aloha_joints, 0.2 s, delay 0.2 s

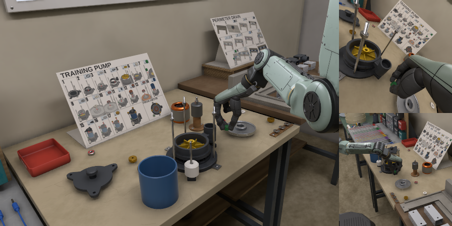R joints 31 -5 101 29 -72 -53, 484 -120 73, 0 0 -100, 95 32 0, 7, tips 19 42 149, 31 68 150, 7 69 150, -14 52 67. Torso joints 820. Base. Camera -148 509 516, 78 -48 -40, -55 -83 -6
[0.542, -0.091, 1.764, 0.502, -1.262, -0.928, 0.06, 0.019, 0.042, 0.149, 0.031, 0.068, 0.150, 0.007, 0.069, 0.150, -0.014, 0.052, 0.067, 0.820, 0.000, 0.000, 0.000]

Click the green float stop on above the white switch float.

[0.587, -0.017, 1.914, 0.588, -1.602, -1.038, 0.00, 0.021, 0.059, 0.144, 0.029, 0.059, 0.147, 0.007, 0.062, 0.146, -0.014, 0.052, 0.067, 0.820, 0.000, 0.000, 0.000]
